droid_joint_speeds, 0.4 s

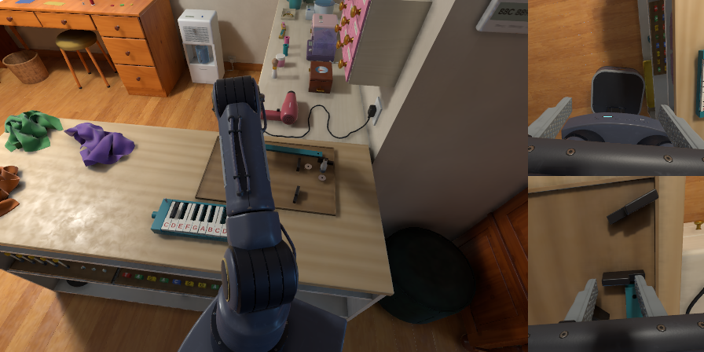R joints 53 51 -16 53 4 60 -75, 343 -710 828, 0 0 -100, 22 -98 0, 47. L joints -37 18 3 87 -16 89 42, 375 43 1175, 0 0 -100, 0 -100 0, 110. Torso joints 529. Base. Head -68 52. Camera 0 -72 1536, 23 -57 -79, -93 -37 0

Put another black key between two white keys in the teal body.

[0.01, 0.04, 0.01, 0.00, 0.01, -0.04, 0.00, 0.57, 0.00, 0.00, 0.00, 0.00, 0.00, 0.00, 0.00, 0.00, 0.000, 0.000, 0.000, 0.000, 0.00, 0.00]
